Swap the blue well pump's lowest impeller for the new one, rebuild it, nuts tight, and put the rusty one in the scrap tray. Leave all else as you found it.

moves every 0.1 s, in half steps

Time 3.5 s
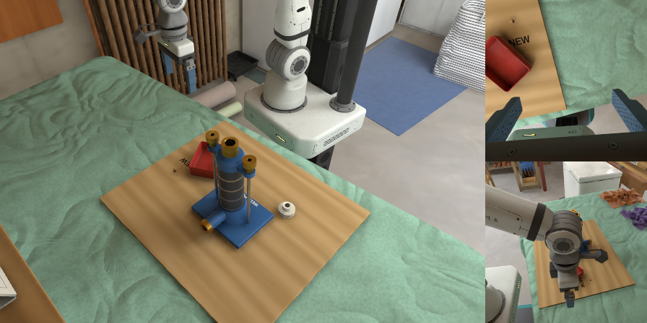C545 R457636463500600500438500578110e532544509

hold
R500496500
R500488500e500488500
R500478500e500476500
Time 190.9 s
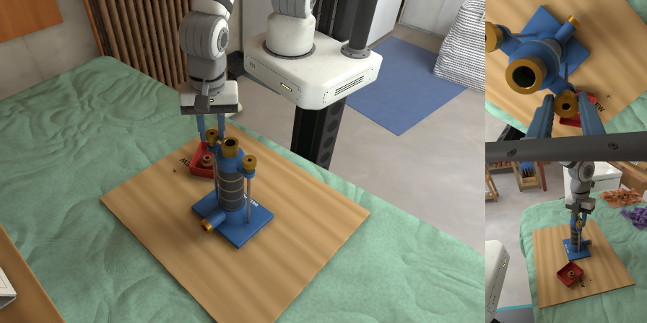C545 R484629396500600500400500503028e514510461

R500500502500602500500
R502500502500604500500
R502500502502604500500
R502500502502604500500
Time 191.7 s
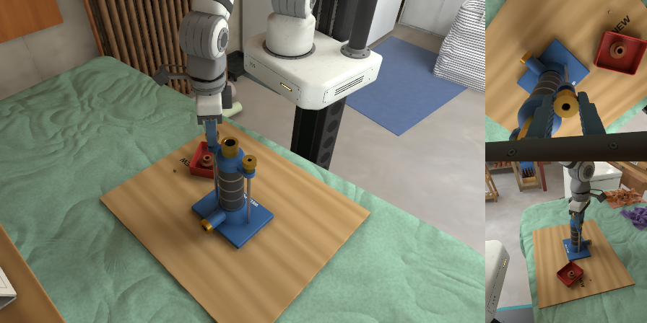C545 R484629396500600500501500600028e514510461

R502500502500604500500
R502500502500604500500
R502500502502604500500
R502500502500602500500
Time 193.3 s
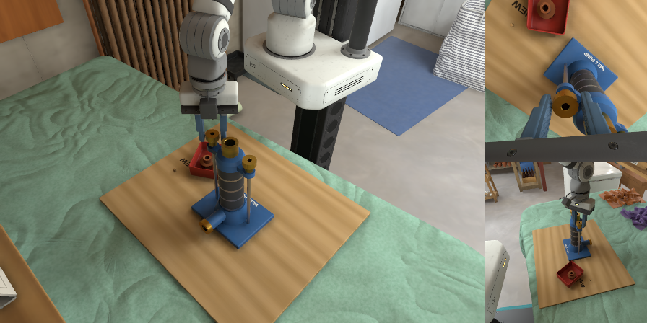C545 R484629396500600500599500511035e514510461

R500498500500400500500
R500498500500398500500
R500500500500396500500
R500500500500396500500
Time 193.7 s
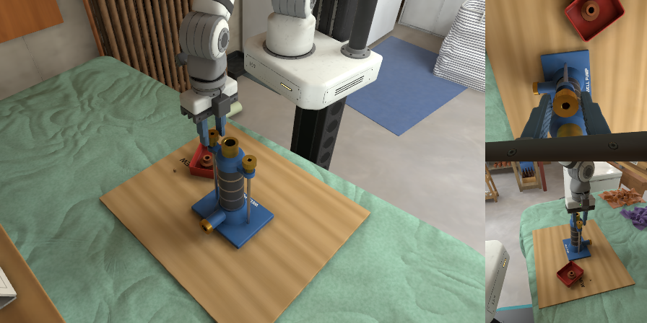C545 R484629396500600500564500577035e514510461

R500500502500398500500
R500498502500398500500
R500500500500396500500
R500500500500396498500
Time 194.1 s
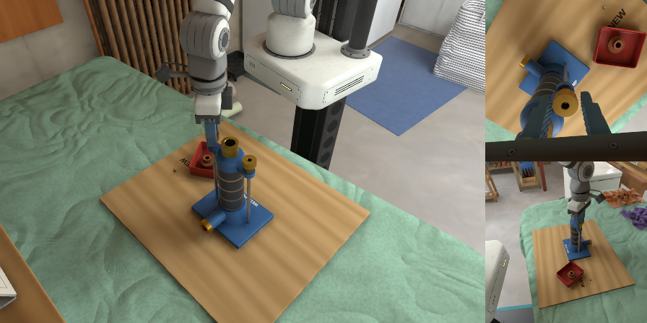C545 R484629396500600500491500600035e514510461

R500500500500396498500
R500500500500398500500
R500500500500398500500
R500500500500396500500
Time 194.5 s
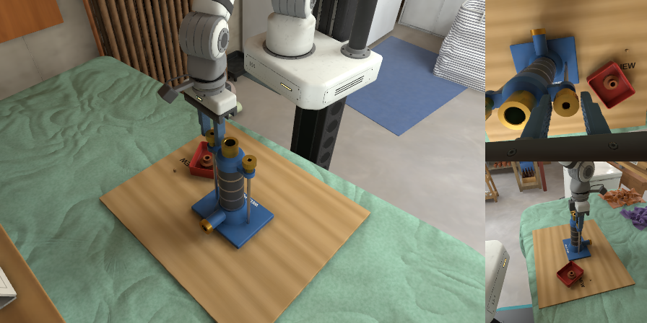C545 R484629396500600500424500565035e514510461

R500498500500396500500
R500498500500396500500
R500500500498398500500
R500500500500398500500
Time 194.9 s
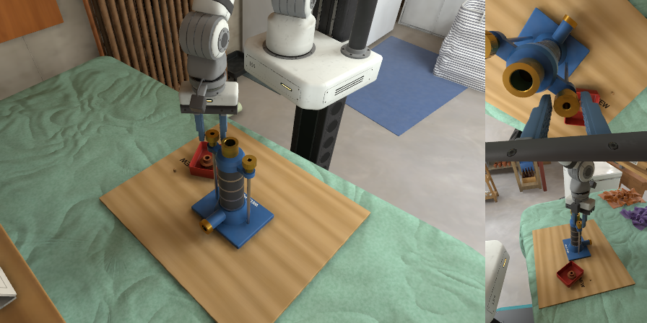C545 R484629396500600500400500493035e514510461

R500500502500396500500
R500500500500396500500
R500500500500398500500
R500500500500398500500
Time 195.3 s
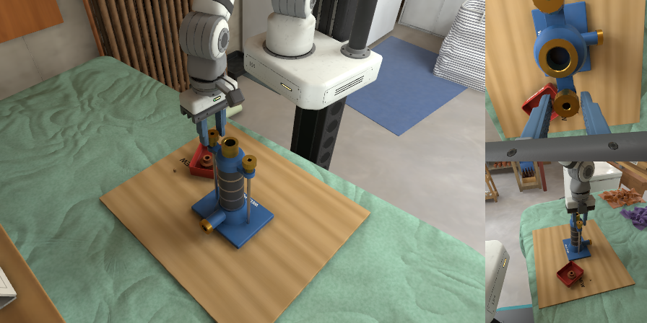C545 R484629396500600500434500425035e514510461

R500500500500396500500
R500498500500396500500
R500498500500398498500
R500500500500398498500
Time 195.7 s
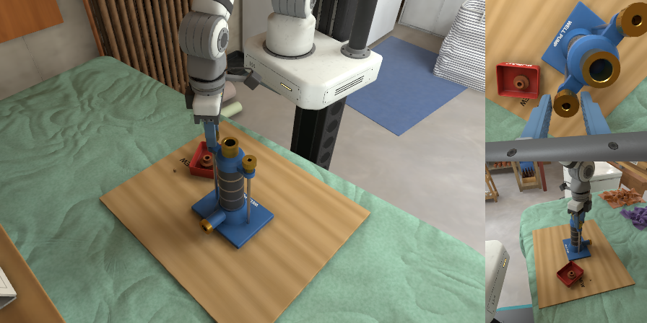C545 R484629396501600500505500400035e514510461

R500500500498396500500
R500500500498404500500
R500498502500440500500
R500500502500478500500
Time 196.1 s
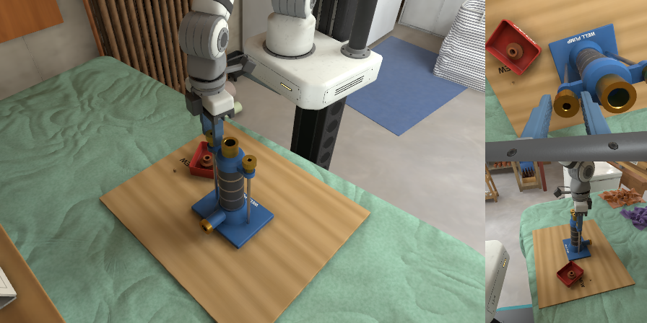C545 R484629396500600500558500418035e514510461

R500500500
hold
R500500500500502500465
R500500500500506500500
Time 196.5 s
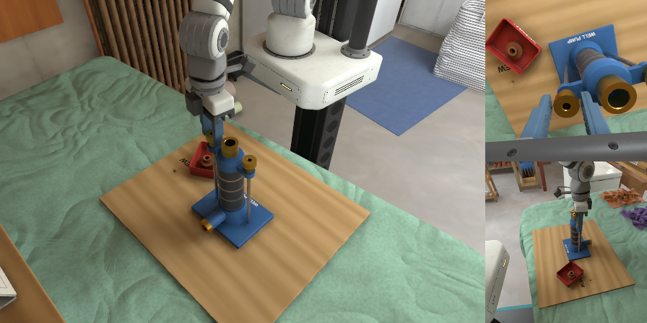C545 R484629396500600500558500418035e514510461

R500500500500518500500
R500500500500552500500
R500500500500584500500
R500500500500600500500
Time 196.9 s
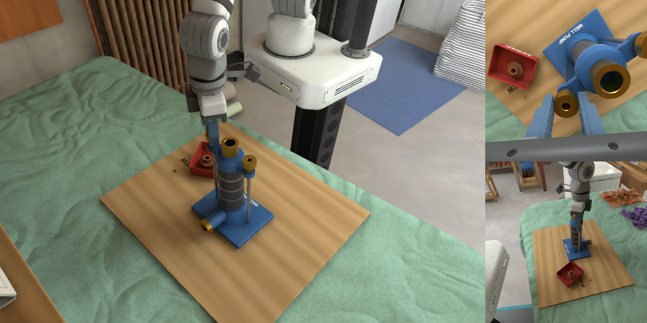C545 R484629396500600500525500403028e514510461

R500500502500604500500
R500500502502604500500
R500500502502602500500
R500500502502602500500
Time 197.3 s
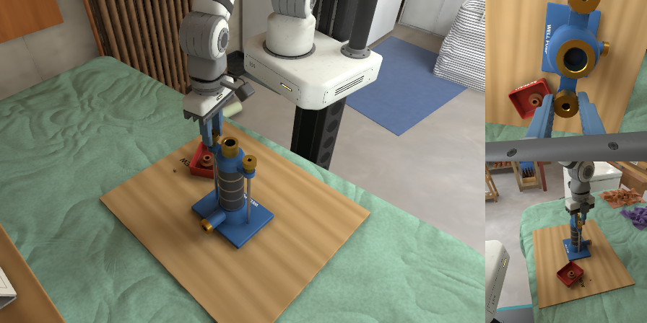C545 R484629396500600500442500419028e514510461

R500500502502604500500
R500500502502604500500
R500500502502604500500
R500500502502602500500
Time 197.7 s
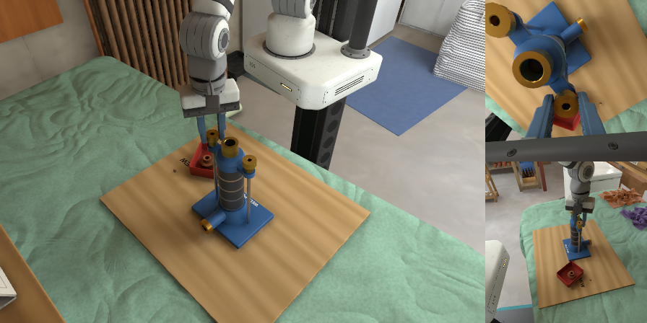C545 R484629396500600500403500474028e514510461

R500500502502602500500
R500500502502604500500
R502500502500604500500
R502500502500604500500
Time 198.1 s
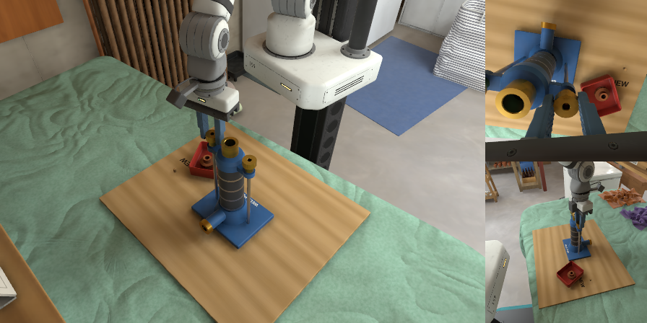C545 R484630396500600500418500557028e514510461

R502500502500604500500
R502500502500604500500
R502500502500602500500
R502500502500602500500
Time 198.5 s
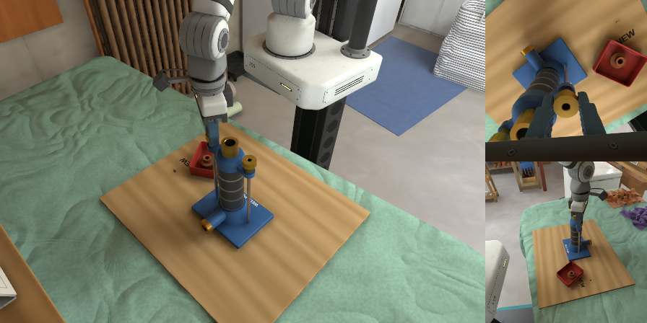C545 R484630396500600500481500598028e514510461

R502500502500604500500
R502500502500604500500
R502500502500604500500
R502500502500604500500
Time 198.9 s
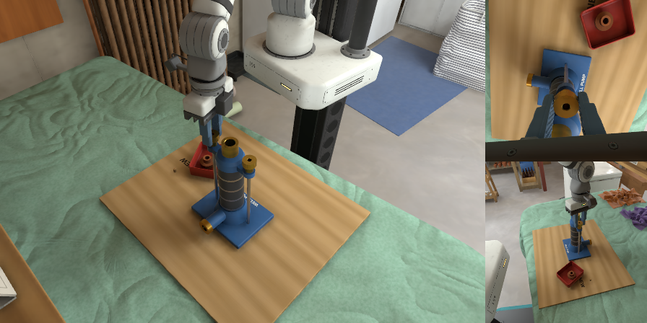C545 R484630396500600500556500583028e514510461

R502500502500602500500
R502500500500602500500
R502500500500604500500
R502500500500604500500
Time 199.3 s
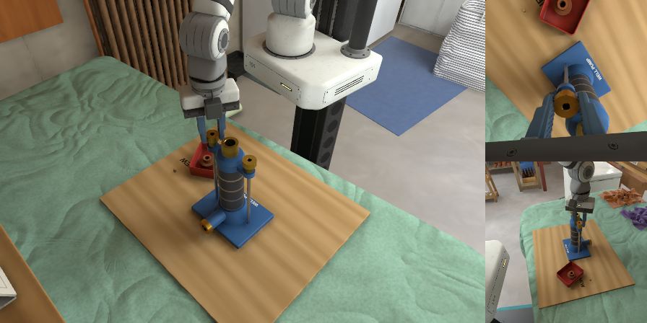C545 R484630396500600500598500520028e514510461

R502500500500596500500
R502500500500560500500
R502500500500522500500
hold
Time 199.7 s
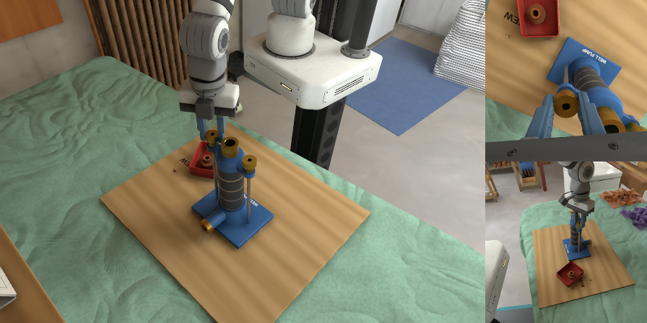C545 R484630396500600500599500483028e514510461

hold
R500500500500494500510
R500500500500482500507
R500500500500448500500
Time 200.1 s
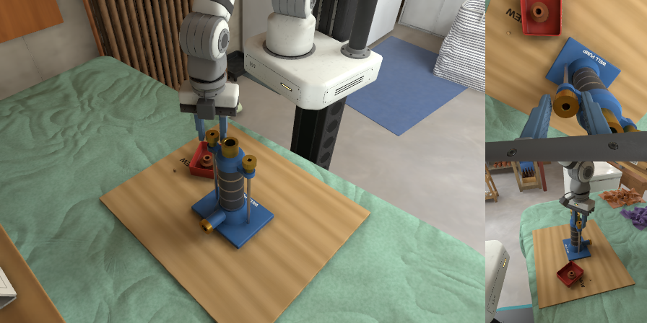C545 R484630396500600500600500494035e514510461

R500498500500414500500
R500498500500398500500
R500500500500396500500
R500500500500398498500
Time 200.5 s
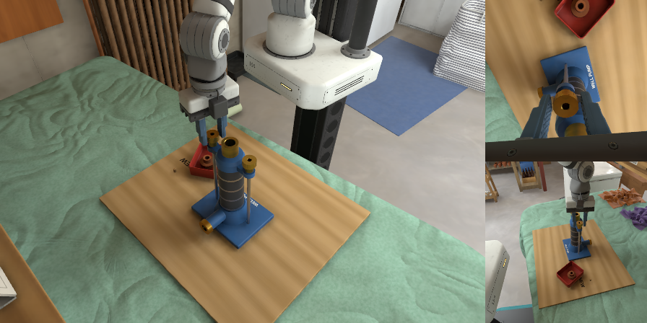C545 R484630396500600500577500564035e514510461

R500500500500398498500
R500498500500396500500
R500498500500396500500
R500500500500398500500
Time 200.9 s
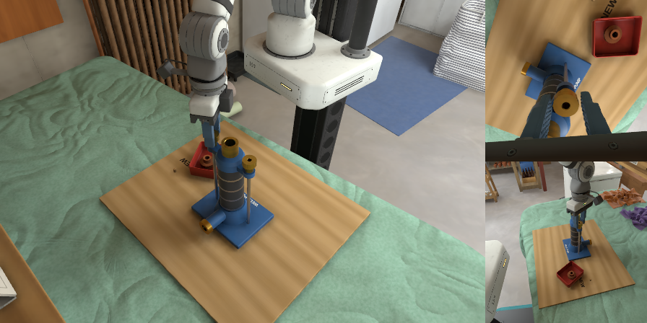C545 R484629396500600500511500599035e514510461

R500500500500398500500
R500500500500396500500
R500498500500396500500
R500498500500396500500
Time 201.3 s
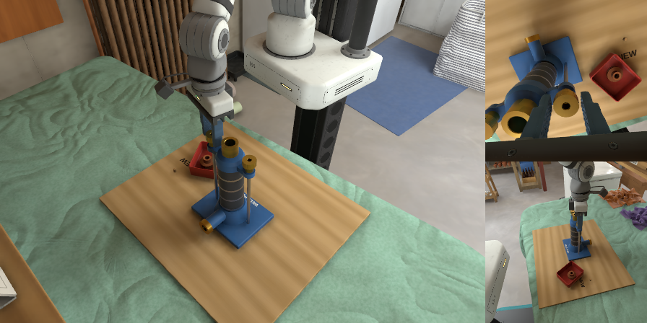C545 R484630396500600500446500584035e514510461

R500500500500398498500
R500500500500398498500
R500500500500396500500
R500498500498396500500
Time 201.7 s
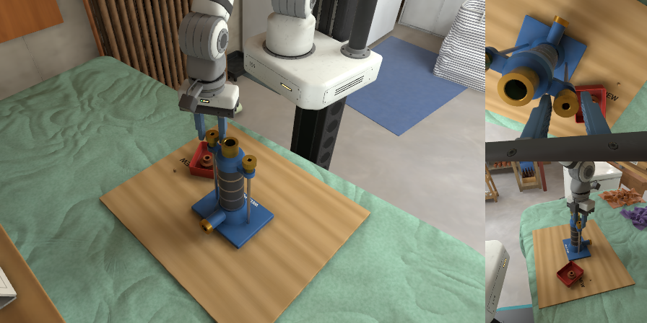C545 R484630396500600500401500512035e513510461

R502498500498398500500
R500500500500398500500
R500500500500396500500
R500500500500396500500
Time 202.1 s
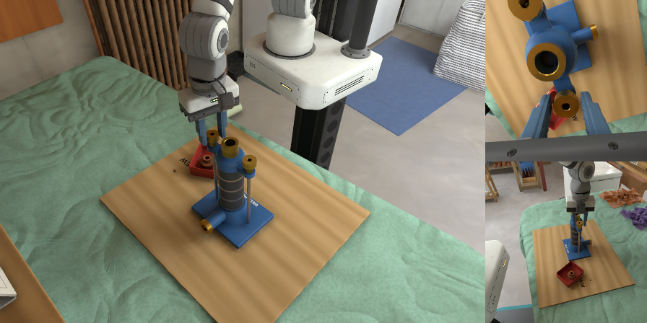C545 R484629396500600500421500439035e514510461

R500498502500396500500
R500500500500396500500
R500500500500398500500
R500500500498398500500
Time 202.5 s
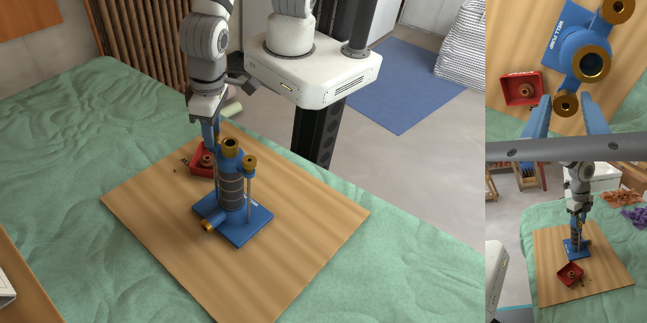C545 R484629396500600500477500403035e514510461

R500498500498396500500
R500498500500396500500
R500500500500404500500
R500500500500440500500
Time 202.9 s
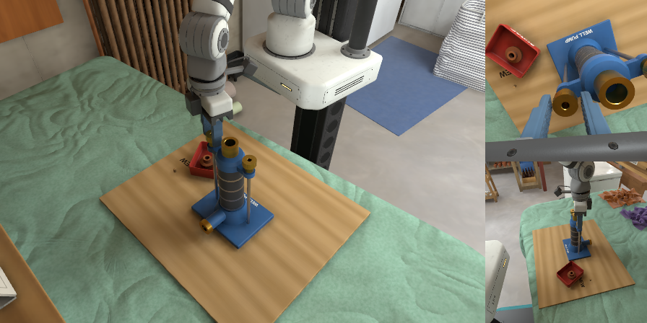C545 R484629396500600500550500414035e514510461

hold
hold
hold
R500500500500506500465
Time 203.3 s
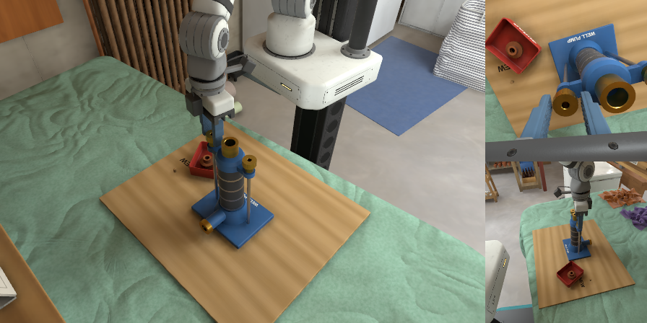C545 R484629396500600500558500418035e514510461

R500500500500518500500
R500500500500552500500
R502500500500584500500
R502500500500600500500
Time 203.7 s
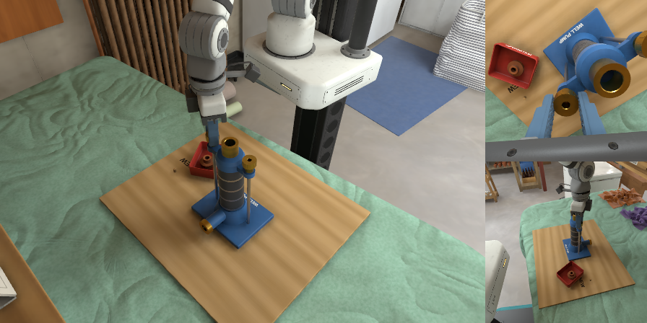C545 R484629396500600500516500401028e514510461

R502500500500604500500
R502500500500604500500
R502500498500604500500
R502500498500604500500
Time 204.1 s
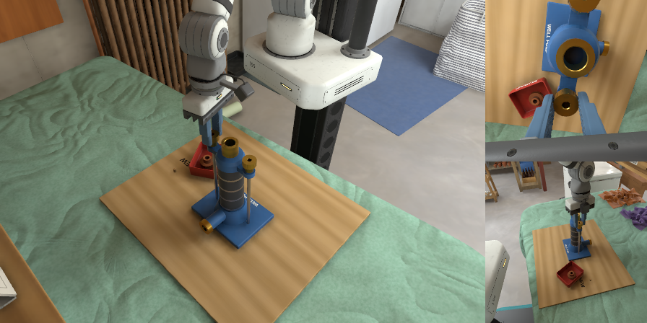C545 R484629396500600500442500419028e514510461

R502500498500604500500
R502500498500604500500
R502500498500604500500
R502500498500604500500
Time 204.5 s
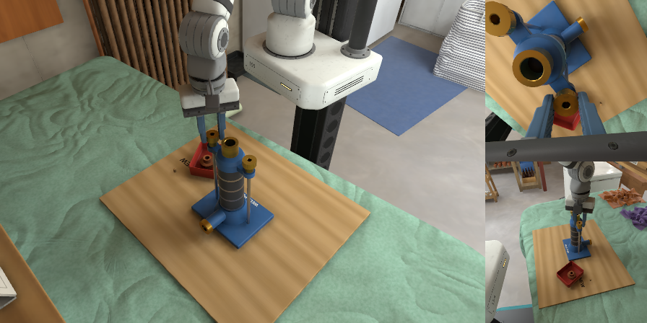C545 R484629396500600500401500483028e514510461

R500500498502604500500
R500500498502604500500
R500500498500604500500
R500500498500604500500
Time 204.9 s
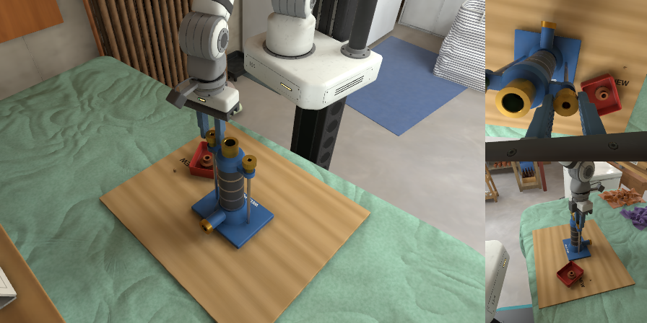C545 R484629396500600500418500557028e514510461

R500500498500602500500
R500500498500602500500
R500500498500604500500
R500500498500604500500
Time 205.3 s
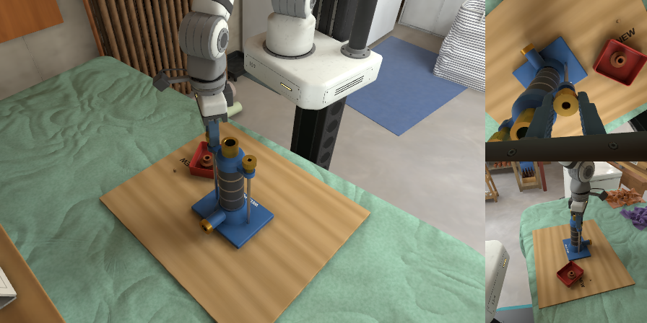C545 R484629396500600500482500598028e514510461

R500500498500604500500
R500500498500604500500
R500500500502602500500
R500500500502602500500
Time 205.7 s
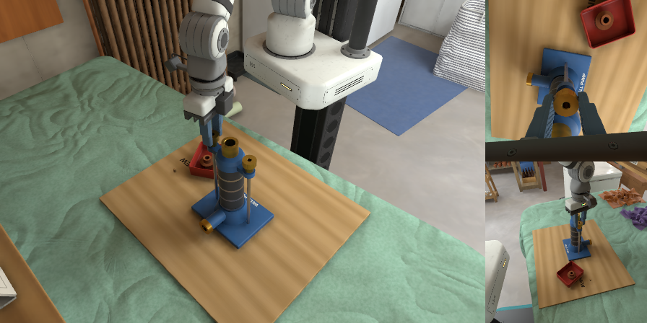C545 R484629396500600500556500583028e514510461

R500500500502604500500
R500500500502604500500
R500500500502604500500
R500500500502604500500
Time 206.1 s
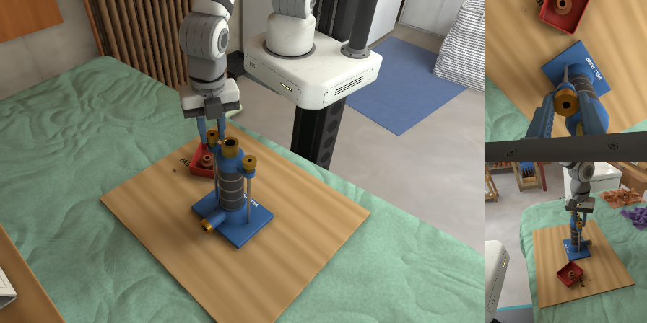C545 R484630396500600500598500519028e514510461

R500500500500596500500
R500500500500560500500
hold
hold
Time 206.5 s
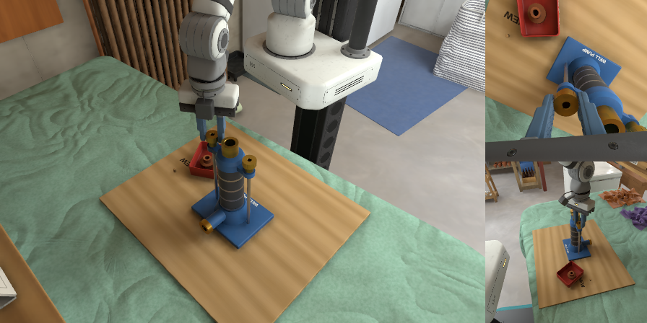C545 R484630396500600500599500483028e514510461

hold
R500500500500494500510
R500500500500482500507
R500500500500450500500
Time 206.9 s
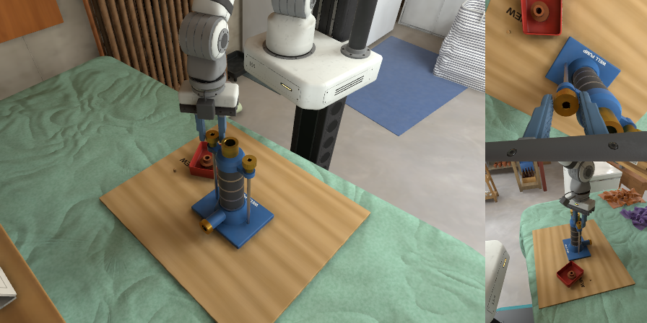C545 R484630396500600500600500494035e514510461

R500500500500416500500
R500500500500400500500
R500500500500396500500
R500500500500396500500
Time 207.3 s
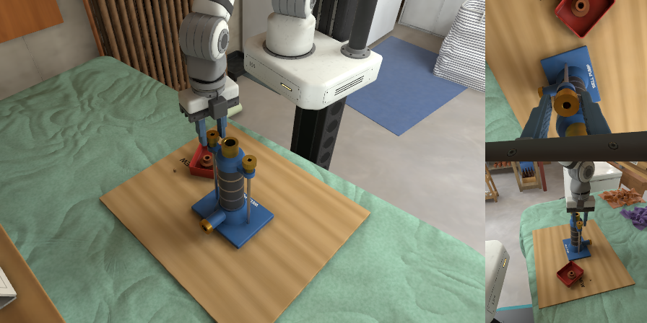C545 R484630396500600500577500563035e514510461

R500500500500398500500
R500500500500398498500
R502500500500396498500
R500500500500396500500
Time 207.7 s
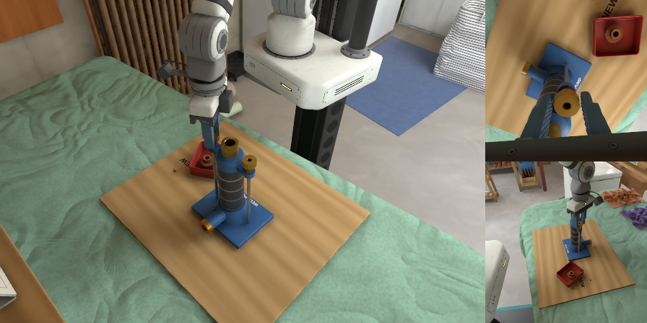C545 R484630396500600500511500599035e513510461

R500500502500398500500
R500500500500398500500
R500500500500396500500
R500500500500396500500
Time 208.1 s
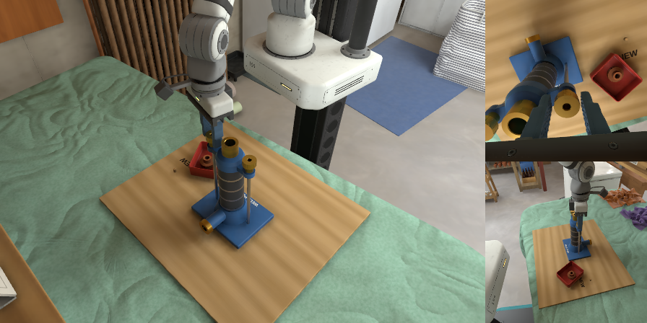C545 R484630396500600500438500578035e513511461

R500498500500398500500
R500498500500398500500
R500500500500398500500
R500500500500396498500
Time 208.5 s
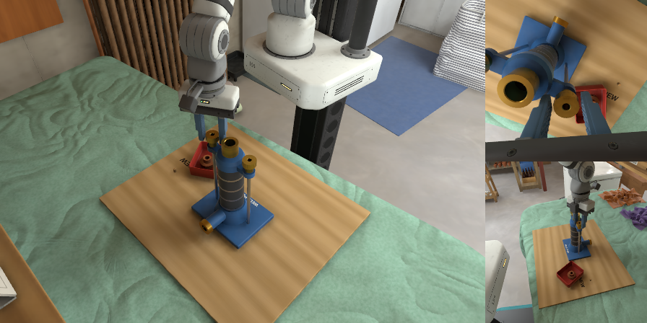C545 R484630396500600500401500513035e514510461

R500500502500396498500
R500500502498398500500
R500500500498398500500
R500500500500396500500
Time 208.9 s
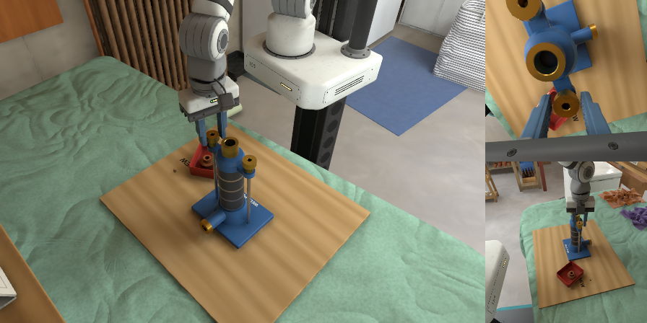C545 R484630396500600500420500440035e513510461

R500500500500396500500
R500500500500398500500
R500500500500404500500
R500500500500440500500
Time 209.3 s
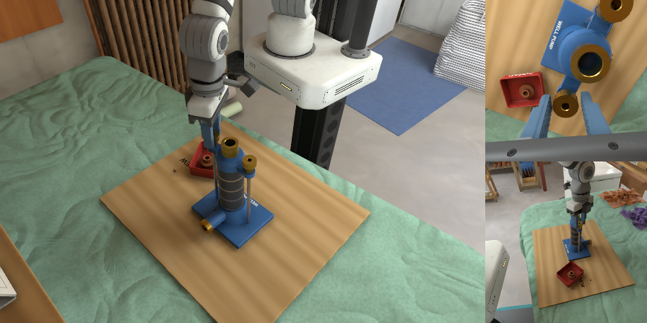C545 R484630396500600500480501402035e513511461

hold
R500498500498498500500
hold
R500500500500500500500
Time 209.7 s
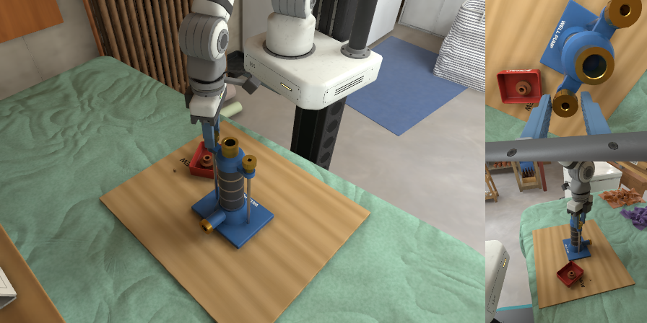C545 R484630396500600500483500401035e513510461

R500500500500500500465
R500500500500506500500
R500500502500518500500
R500500502500550500500
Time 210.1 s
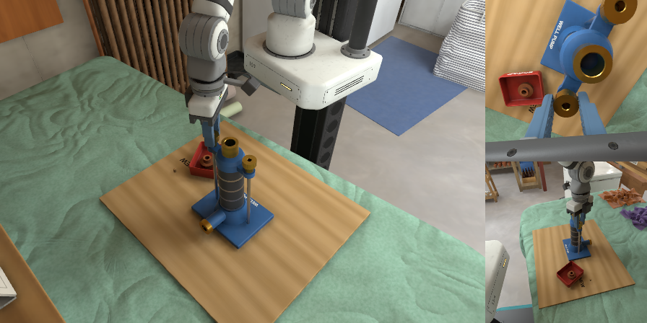C545 R484630396500600500473500404028e513510461

R500500498500584500500
R500500498500600500500
R500500498500602500500
R500500498502602500500
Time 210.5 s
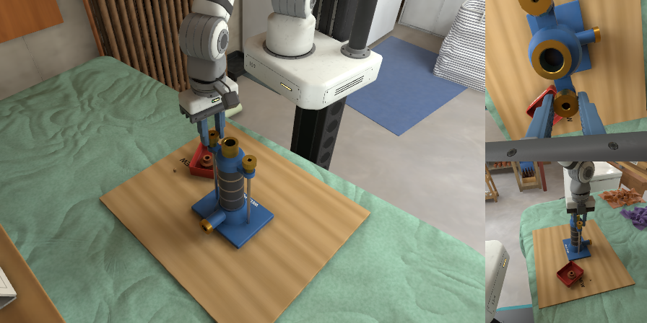C545 R484630396500600500421500439028e513510461

R500500498502602500500
R500500498500602500500
R500500498500602500500
R500500498500604500500
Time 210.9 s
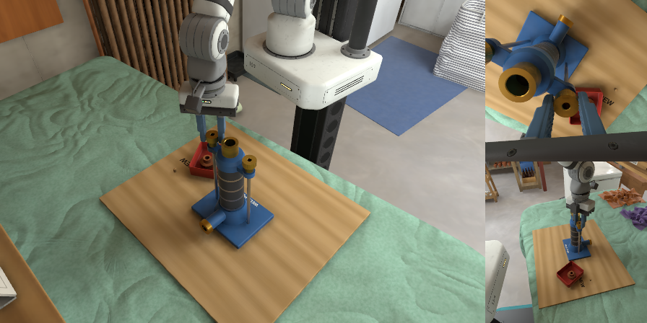C545 R484630396500600500402500521028e513510461

R500500498500604500500
R500500498500602500500
R500500498500602500500
R500500498500602500500
